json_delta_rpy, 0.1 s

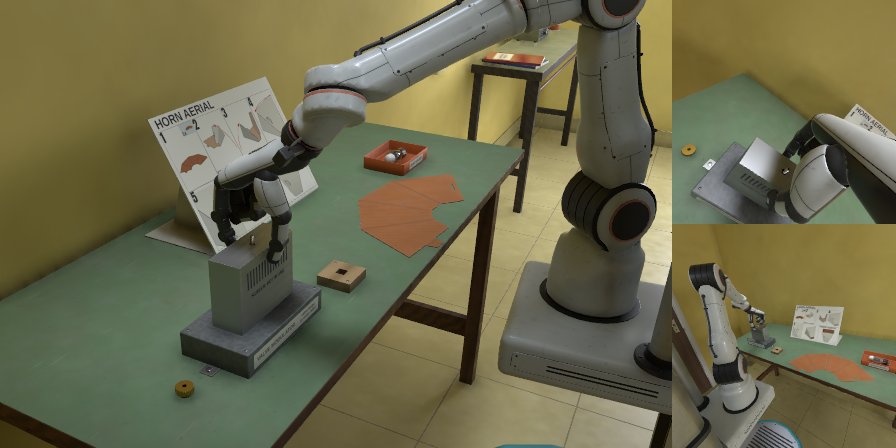R 576 291 160, 0 0 -100, 99 -11 0, 36, tips 21 27 177, 21 104 178, 9 64 89, -14 61 80, -31 59 72. Camera 99 1145 667, 33 -84 -43, -93 -37 2

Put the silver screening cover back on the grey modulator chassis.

{"arm": {"position": {"x": 0.3, "y": 0.1, "z": 2.1}, "grip": 0.29, "thumb": {"thumb_x": 0.0, "thumb_y": -2.4, "thumb_z": 0.0}, "index": {"index_x": 0.0, "index_y": 3.7, "index_z": 0.0}, "middle": {"middle_x": 0.0, "middle_y": 0.2, "middle_z": 1.2}, "ring": {"ring_x": 0.1, "ring_y": -0.7, "ring_z": 1.2}, "little": {"little_x": -0.3, "little_y": -0.5, "little_z": 1.0}}}
